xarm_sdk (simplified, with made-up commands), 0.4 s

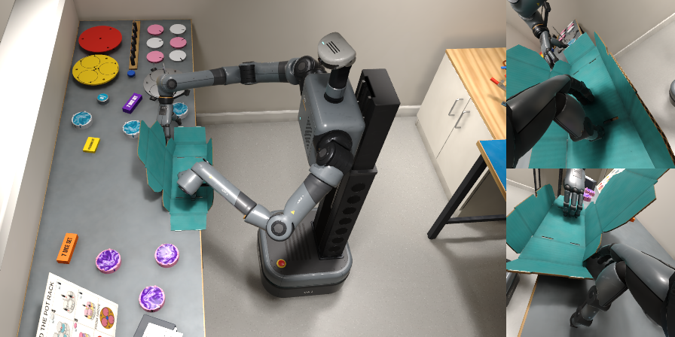R 631 -231 874, -22 9 -97, 42 91 -1, 96, tips 17 -19 119, 30 113 120, 6 113 121, -19 113 118. L 564 71 869, 2 0 -100, -14 99 0, 56, tips 18 -10 123, 27 -81 124, 6 -83 124, -16 -83 121. Base. Camera 524 1169 2408, -11 -61 -79, -99 11 5
right.set_servo_cartesian([630.6, -230.9, 874.5, -179.5, -14.0, 155.0])
right.set_gripper_position(850)
right.move_thumb(16.9, -19.0, 118.6)
right.move_index(29.8, 112.6, 119.7)
right.move_middle(5.6, 112.8, 121.0)
right.move_ring(-18.6, 112.7, 118.1)
left.set_servo_cartesian([564.4, 71.1, 868.6, -179.8, 0.9, -172.2])
left.set_gripper_position(495)
left.move_thumb(17.5, -9.7, 123.3)
left.move_index(26.7, -81.3, 124.3)
left.move_middle(5.6, -82.9, 124.4)
left.move_ring(-15.9, -83.4, 121.1)
base.move(0.0, 0.0, 0.0)

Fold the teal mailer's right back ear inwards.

right.set_servo_cartesian([585.6, -213.6, 886.7, -176.9, -9.1, 158.8])
right.move_thumb(17.0, -19.2, 118.0)
right.move_index(30.2, 112.4, 119.8)
right.move_middle(5.6, 113.4, 121.2)
right.move_ring(-18.9, 112.5, 118.2)
left.set_servo_cartesian([564.1, 72.4, 851.5, -180.0, 0.3, -172.4])
left.set_gripper_position(518)
left.move_thumb(15.6, -10.9, 123.4)
left.move_index(27.7, -88.3, 125.3)
left.move_middle(5.6, -84.4, 125.2)
left.move_ring(-16.2, -83.2, 121.1)
base.move(0.1, 0.0, 0.0)
